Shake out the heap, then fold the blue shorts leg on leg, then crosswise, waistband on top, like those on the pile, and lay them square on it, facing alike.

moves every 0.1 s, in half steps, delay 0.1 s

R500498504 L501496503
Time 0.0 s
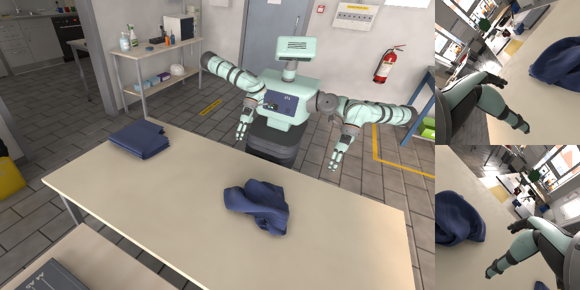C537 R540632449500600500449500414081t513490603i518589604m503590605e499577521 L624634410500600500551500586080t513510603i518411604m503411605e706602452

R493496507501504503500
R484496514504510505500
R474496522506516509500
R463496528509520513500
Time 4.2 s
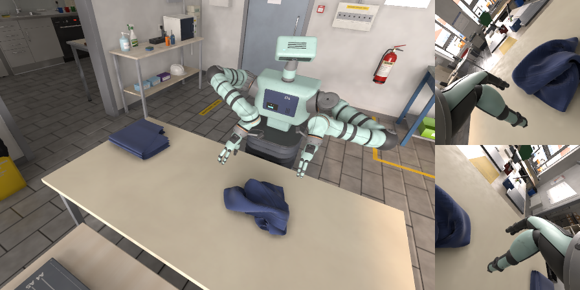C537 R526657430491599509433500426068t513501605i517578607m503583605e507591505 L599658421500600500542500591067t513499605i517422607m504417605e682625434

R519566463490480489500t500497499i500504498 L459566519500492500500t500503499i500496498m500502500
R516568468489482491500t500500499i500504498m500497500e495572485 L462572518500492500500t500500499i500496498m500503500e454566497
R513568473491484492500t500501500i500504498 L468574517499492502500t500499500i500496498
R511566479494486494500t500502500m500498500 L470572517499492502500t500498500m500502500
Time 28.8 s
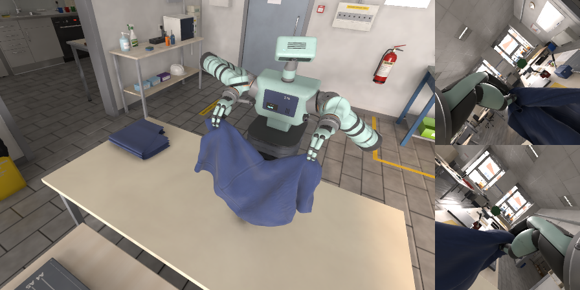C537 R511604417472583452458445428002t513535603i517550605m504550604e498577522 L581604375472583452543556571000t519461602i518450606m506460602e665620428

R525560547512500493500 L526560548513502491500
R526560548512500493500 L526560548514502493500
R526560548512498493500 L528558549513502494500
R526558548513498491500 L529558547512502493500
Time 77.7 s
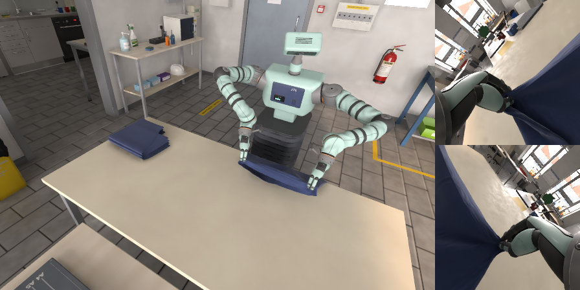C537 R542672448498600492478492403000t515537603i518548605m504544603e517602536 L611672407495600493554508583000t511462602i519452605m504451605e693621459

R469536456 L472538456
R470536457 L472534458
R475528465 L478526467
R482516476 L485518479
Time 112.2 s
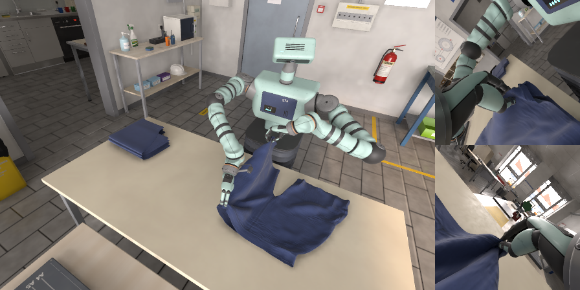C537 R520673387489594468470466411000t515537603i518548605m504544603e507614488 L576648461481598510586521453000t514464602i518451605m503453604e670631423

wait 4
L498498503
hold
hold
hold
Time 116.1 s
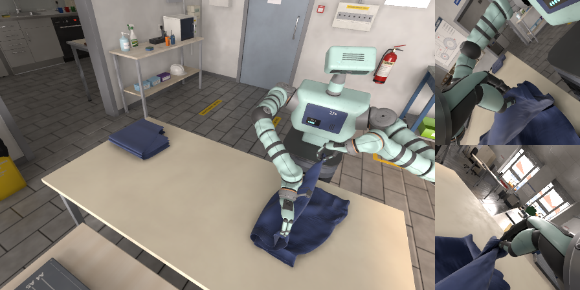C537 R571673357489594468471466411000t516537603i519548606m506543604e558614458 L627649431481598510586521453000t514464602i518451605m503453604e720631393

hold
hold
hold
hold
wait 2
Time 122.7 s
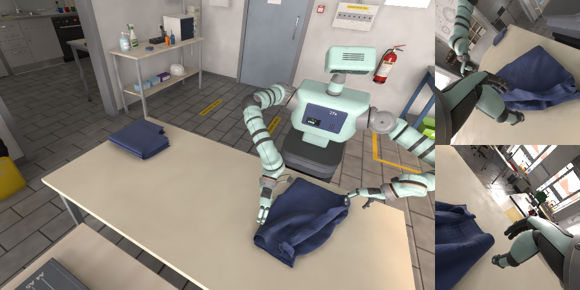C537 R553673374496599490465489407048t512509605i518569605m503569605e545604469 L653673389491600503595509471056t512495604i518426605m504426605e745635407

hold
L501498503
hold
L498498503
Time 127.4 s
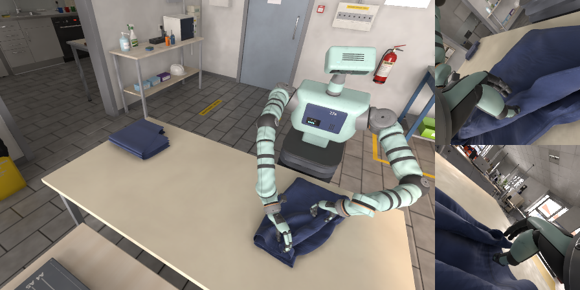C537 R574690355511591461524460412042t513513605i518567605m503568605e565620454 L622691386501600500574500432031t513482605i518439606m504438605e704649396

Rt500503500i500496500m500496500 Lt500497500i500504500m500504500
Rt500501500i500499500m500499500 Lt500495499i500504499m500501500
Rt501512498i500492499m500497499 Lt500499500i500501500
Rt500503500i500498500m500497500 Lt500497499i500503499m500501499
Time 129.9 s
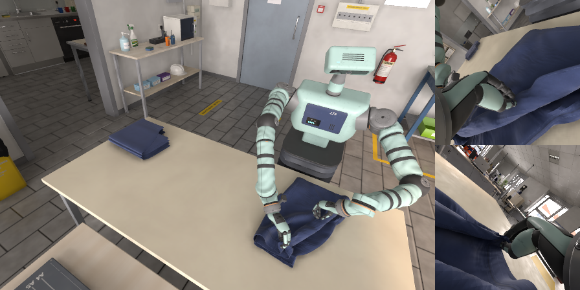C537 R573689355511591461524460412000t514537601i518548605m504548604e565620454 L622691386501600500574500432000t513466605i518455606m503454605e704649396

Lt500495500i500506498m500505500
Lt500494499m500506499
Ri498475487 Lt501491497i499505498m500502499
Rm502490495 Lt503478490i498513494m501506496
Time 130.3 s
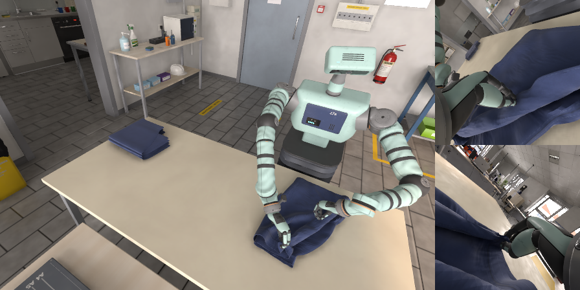C537 R573689355511591461524460412000t513538601i518549605m502547604e565620454 L622691386501600500574500432000t512465606i518458605m503460606e704649396

Rt504528482 Lt505466481i497522488m501510493
Lt506461475i497527484m501512492
Lt507464476
Lt507466477i497524485
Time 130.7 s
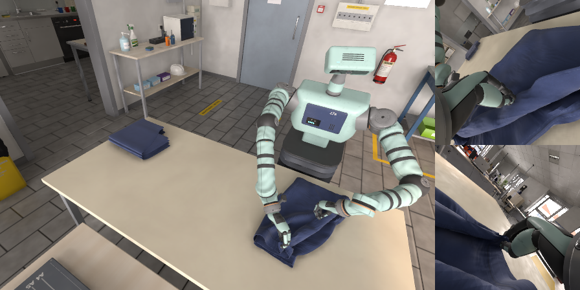C537 R573689355511591461524460412000t514538602i519549605m504547604e565620454 L622691386501600500574500432000t511458603i518461604m504460604e704649396

hold
hold
L498490503499506502500t507468479i497522487
L497482505499508502500t505478488i498515492m501507496
L497486505t502500498i500499499m500496500
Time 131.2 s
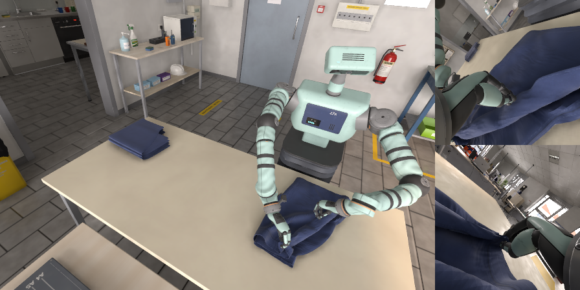C537 R573689355511591461524460412000t514538602i519549605m504547604e565620454 L621689387500600500571500430000t511458603i518460605m504460604e703648395

L498494503500502500500t501517501i501484502m499484502
Lt501519501i500481501m499481501
Lt501526501i501480500m499479501
Li499486499
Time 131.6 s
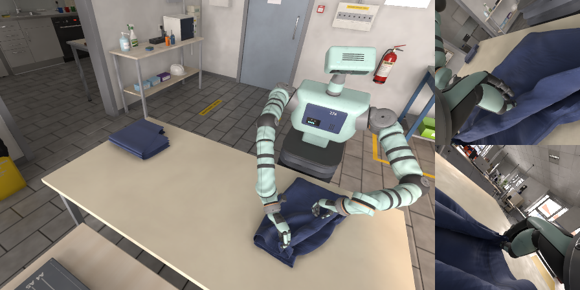C537 R573689355511591461524460412000t514538602i519549605m504547604e565620454 L621689387500600500571500429021t513476604i519443606m504442606e703648395

L501496503t500511500
hold
hold
hold
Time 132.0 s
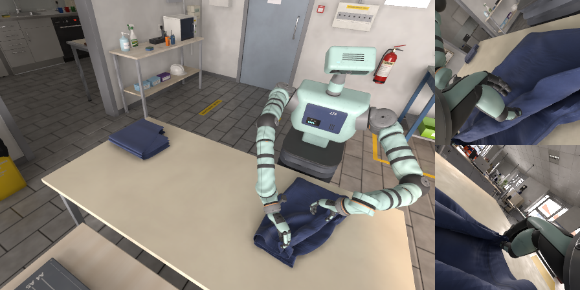C537 R573689355511591461524460412000t514538602i519549605m504547604e565620454 L621689387500600500571500429039t513487604i518435605m503435606e703648395

L499498502
L499506502
L501514503
L501518503
L501516503
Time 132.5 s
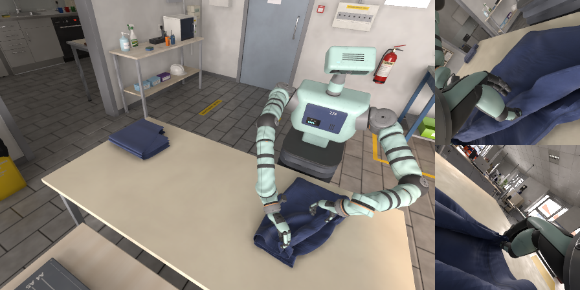C537 R573689355511591461524460412000t514538602i519549605m504547604e565620454 L621691387500600500571500429039t513487604i518435605m503435606e703649396

L500508504
hold
hold
hold
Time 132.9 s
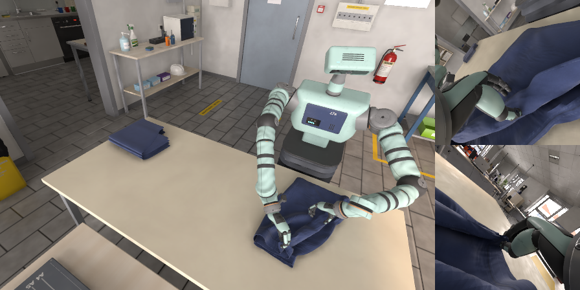C537 R573689355511591461524460412000t514538602i519549605m504547604e565620454 L621693387500600500571500429039t513487604i518435605m503435605e703650396

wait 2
Lt500497500i500502500m500503499
Lt500494500m500502499
Lt501485498i500508499m500505499
Lt502478494i500514497m500507498
Lt502477493i500515496m500509498
Lt502480492i499514496m500510498
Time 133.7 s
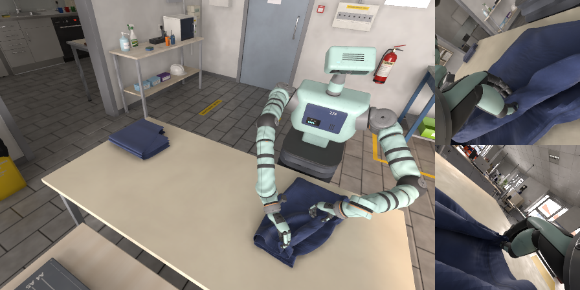C537 R573689355511591461524460412000t514538602i519549605m504547604e565620454 L621693387500600500571500429009t514467600i518448603m503443603e703650396

Lt501486495i499510497m500508498
Li500508498m500507499
Lt501492497i500509497m500505499
Lt501489495i500512496m500505499
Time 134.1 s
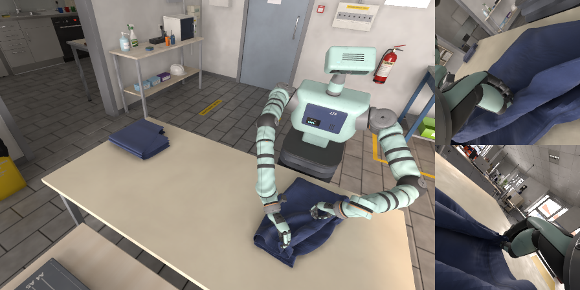C537 R573689355511591461524460412000t514538602i519549605m504547604e565620454 L621693387500600500571500429000t514458598i518452602m503452602e703650396

Lt502486493i499514495m501506499
Lt503483491i499517493m501506499
Lt499514507i500497503m500497504
Lt500507505i500499501m500496503
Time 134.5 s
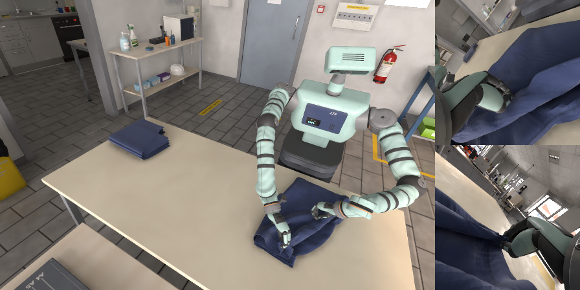C537 R573689355511591461524460412000t514538602i519549605m504547604e565620454 L621693387500600500571500429000t513457599i517452604m504455603e703650396

Lt501495499i500508497m500501500
Lt500508502i501500500m500498501
L501494503t499510502i500496501m500496501
L506484499500504500500t500516502i500490501m499490501
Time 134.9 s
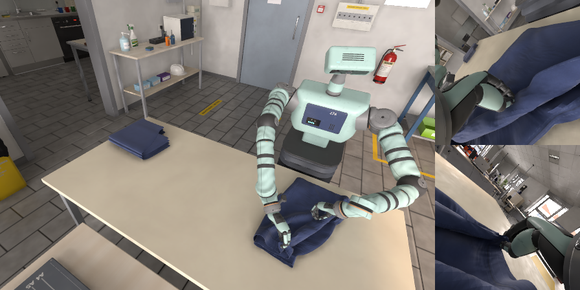C537 R573689355511591461524460412000t514538602i519549605m504547604e565620454 L621693387500600500571500429001t513466603i518452605m504452605e703650396

L508474495500506500500t500507501i500496500m500497500
L507480497t500508500i500494500m500494500
L502490501500502500500t500510500i500491500m500491500
Lt500515500i500485500m500485500
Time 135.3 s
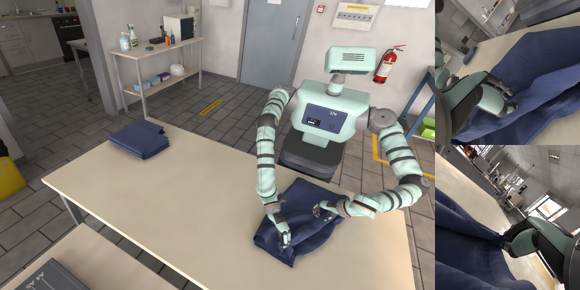C537 R573689355511591461524460412000t514538602i519549605m504547604e565620454 L622690386500600500569500427021t513477604i518444605m504444605e703648395

Lt500515500i500485500m500485500
hold
Lt500506500
hold
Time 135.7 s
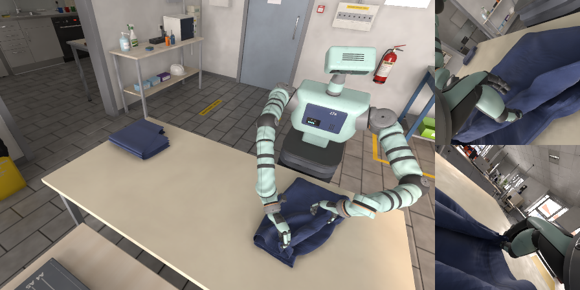C537 R573689355511591461524460412000t514538602i519549605m504547604e565620454 L622690386500600500568500427049t513491604i518429605m504430605e703648395

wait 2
L501498503
L502506501
L504514500
L506516499
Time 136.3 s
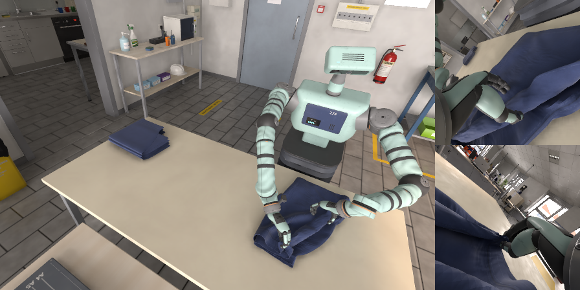C537 R573689355511591461524460412000t514538602i519549605m504547604e565620454 L623691385500600500568500427051t513493604i518429605m504429605e703649396

L506514499
L503508502
hold
hold
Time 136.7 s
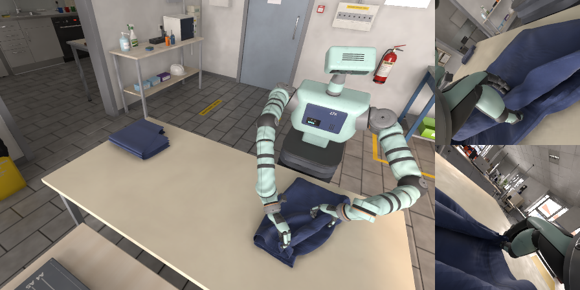C537 R573689355511591461524460412000t514538602i519549605m504547604e565620454 L624694385500600500568500427051t513493604i518429605m504429605e704650396

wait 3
L499496502
hold
hold
Lt500496500i500504500m500503500
Lt500493500m500502500
Lt501483498i500511499m500505499
Lt502474495i500516498m500508499
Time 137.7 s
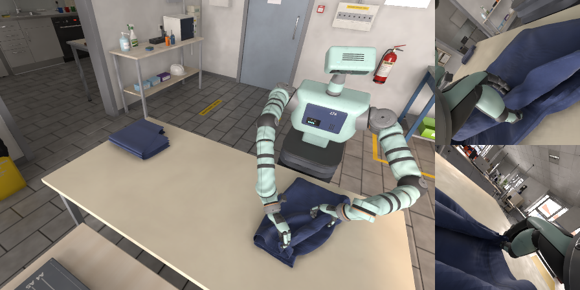C537 R573689355511591461524460412000t514538602i519549605m504547604e565620454 L623694385500600500568500427044t513488604i518432605m504431605e703650396

Lt502474493i500517497m500510498
Lt502480494i500514497m500511498
Lt500492498m500508499
Lt499501502i500502501
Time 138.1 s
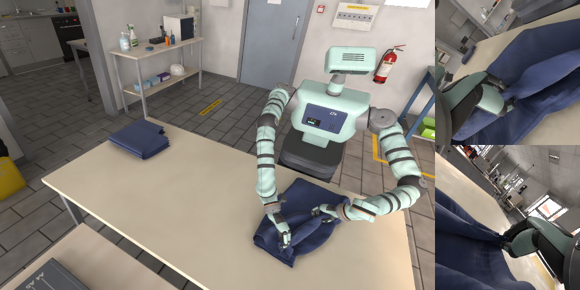C537 R573689355511591461524460412000t514538602i519549605m504547604e565620454 L623694385500600500568500427004t515462599i518450602m504442603e703650396

Lt499501502i500503501m500503501
Lt499501501
Lt500497500i500504499m500504500
Lt501491497i499508497m500506499
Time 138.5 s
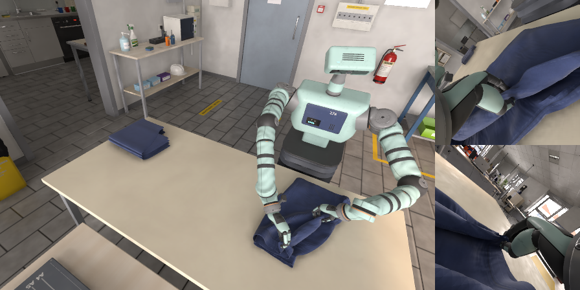C537 R573689355511591461524460412000t514538602i519549605m504547604e565620454 L623694385500600500568500427003t514464601i518451604m504446604e703650396

Lt501488495i499510496m500507498
Lt503478488i499518492m500510497
Lt503476486i499520491m500510497
Lt504475485i499521490m500509496
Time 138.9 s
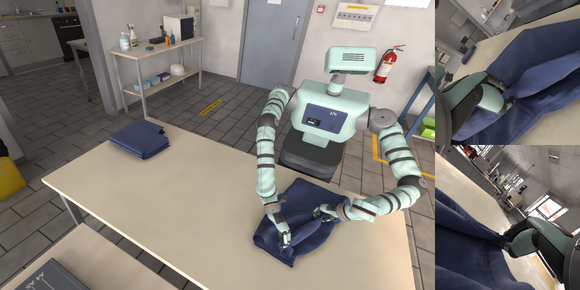C537 R573689355511591461524460412000t514538602i519549605m504547604e565620454 L623694385500600500568500427000t514463601i517452604m503451604e703650396

Lt504473484i500522489m501510496
Lt504472483
Li498523488
Lm500511495
Li499524488
hold
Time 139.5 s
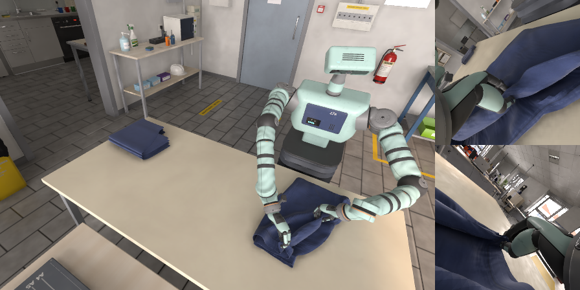C537 R573689355511591461524460412000t514538602i519549605m504547604e565620454 L623694385500600500568500427000t514463602i518451605m504452604e703650396

R500492507 L499492502t504471482
R498484506 L498482503500498500500i498524487m500512495
R496474509500502500500 L497468505502496501500
R492462512500504500500e476476511 L492456505503494502500
R487454513500504500500e472472513 L488448504504494505500i498525487m501512494
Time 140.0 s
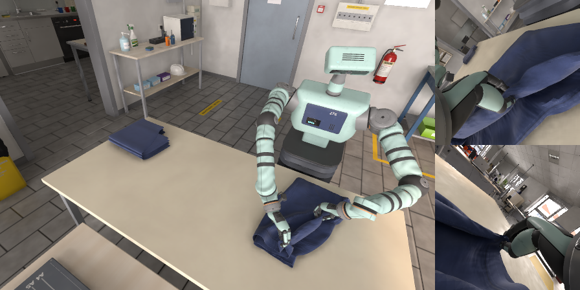C537 R573686355510592461523460412000t514538602i519549605m504547604e562616456 L623690385499600501570501428000t515463602i518451605m503452605e704648395

R483454515500504500500e478468512 L484446506506494506500
R482456517498504499500e480468513 L481448507506492506500
R478458519498504499500 L477450509506492506500
R474460522 L474452512506492506500t503470481
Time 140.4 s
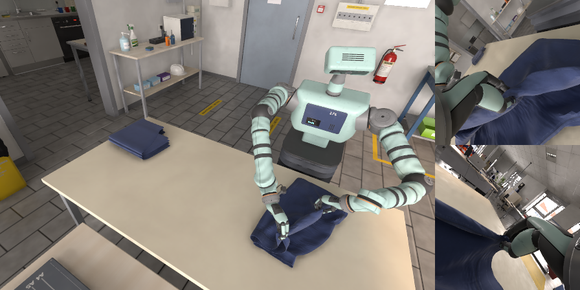C537 R568676357509591460520459411000t514538602i519549605m504547604e556608459 L619679386495600505574507433000t515464602i518452605m505452605e703644393

R472462522500502500500 L470456514506492506500
R469468525500504500500 L466458516506492506500
R467470526 L463462517504492505500
R468474524500502500500 L465468518503492507500
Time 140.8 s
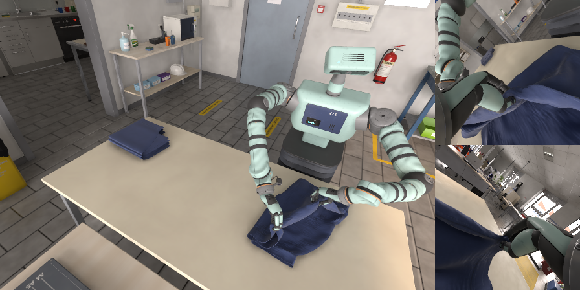C537 R561669361508591460518459411000t514538602i519549605m504547604e551602464 L612670389490599509577513438000t515463602i518452605m505452605e699641392

R475480520 L471478515504494505500
R485486516 L482484510502496504500
L492490505
R501498506
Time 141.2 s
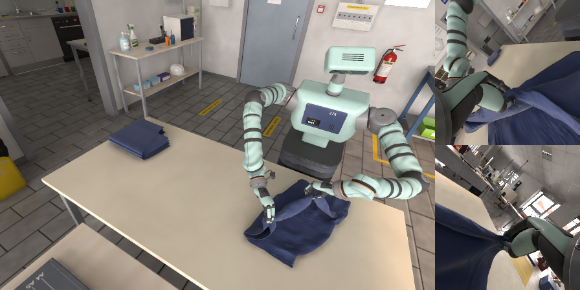C537 R556665364508591460518459411000t514538602i519549605m504547604e550598466 L606666391487599510579517441000t515463602i518452605m505452605e696641392

hold
hold
hold
hold
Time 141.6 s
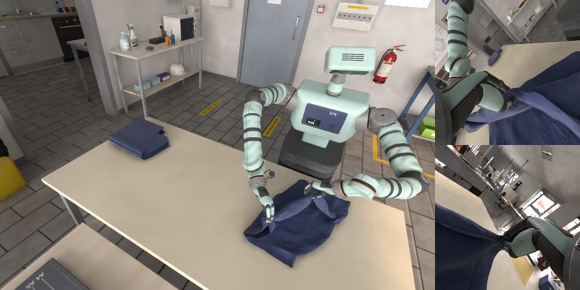C537 R556666364508591460518459411000t514538602i519549605m504547604e550598466 L606666391486599510579517441000t515463602i518452605m505452605e696641392

R502498504
R503498502
hold
hold
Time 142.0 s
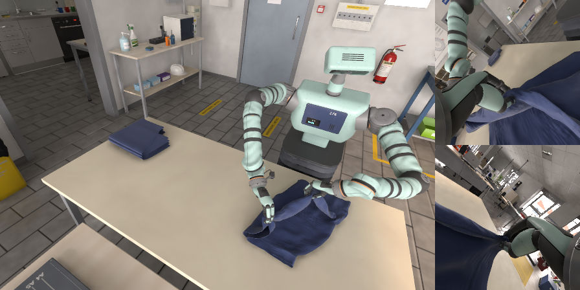C537 R556666364508591460518459411000t514538602i519549605m504547604e550598465 L606666391486599510579517441000t515463602i518452605m505452605e696641392

hold
hold
R509500501499502502500 L508502498503500502500
R517504496 L515506491506498506500
